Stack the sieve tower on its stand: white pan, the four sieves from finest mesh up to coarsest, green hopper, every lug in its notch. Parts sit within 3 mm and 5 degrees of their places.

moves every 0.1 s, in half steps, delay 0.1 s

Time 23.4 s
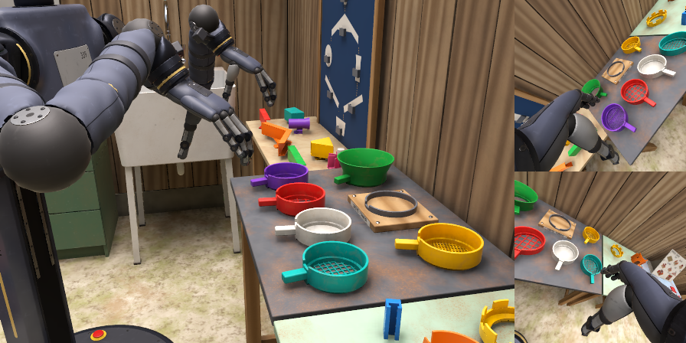C521 R479567448500600500598500482096t515488623i521606624m504606625r487607622l472604602e440539375 L492565542500600500402500518096t515512623i521394624m504394625r487393622l472396602e450573601

hold
B504500506
B515500521
B528501540
R510504504 L508504502 B538502554
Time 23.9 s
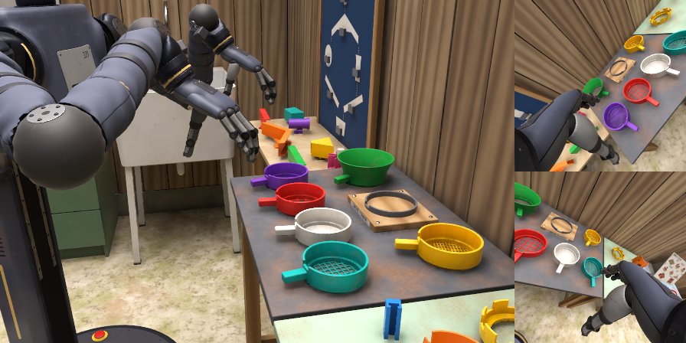C521 R483566451501600500599499485096t515488623i521606624m504606625r487607622l472604602e445539376 L493564545501600500401501514096t515512623i521394624m504394625r487393622l472396602e450573602

B541502557
L502502504 B537502550
B526501536
B512500517
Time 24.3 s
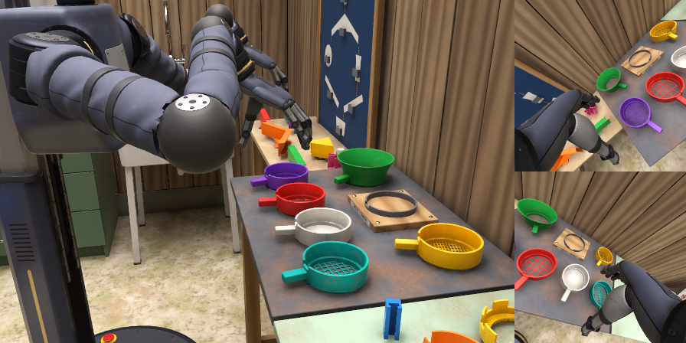C521 R509567468499600500600501502096t515488623i521606624m504606625r487607622l472604602e485539389 L502566563500600500400500498096t515512623i521394624m504394625r487393622l472396602e447573611

R491496494 L493496495
L495496495
hold
hold
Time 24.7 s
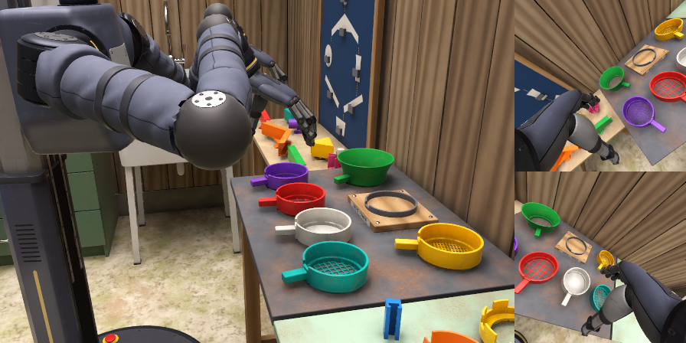C521 R508567468500600500600500503096t515488623i521606624m504606625r487607622l472604602e486539389 L501565563500600500400500497096t515512623i521394624m504394625r487393622l472396602e448573612

hold
hold
hold
hold
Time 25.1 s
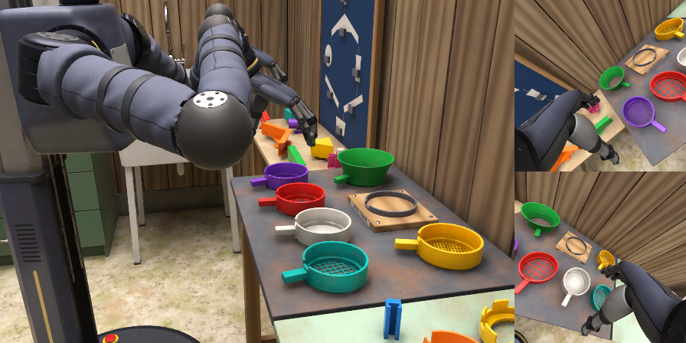C521 R508567468500600500600500503096t515488623i521606624m504606625r487607622l472604602e485539389 L501565563500600500400500497096t515512623i521394624m504394625r487393622l472396602e448573612

hold
hold
Rt500497499i500504498m500501499
Rt500490495i500512494m500508496r500504498l500502499
